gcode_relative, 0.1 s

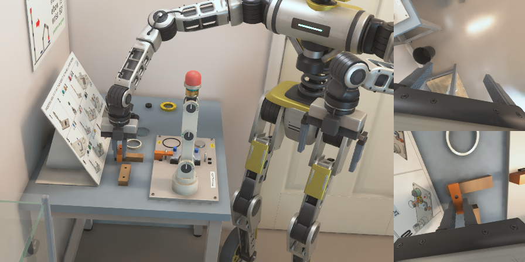R 465 -428 41, 0 0 -100, -55 83 0, 16. L 528 235 353, 0 0 -100, 0 100 0, 110. Base. Camera 1469 452 936, -74 -44 -51, -55 83 8

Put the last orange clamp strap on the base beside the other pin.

T1 G91 G1 X-7.0 Y2.4 Z14.2 A0.0 B-0.1 C2.0 S6.4
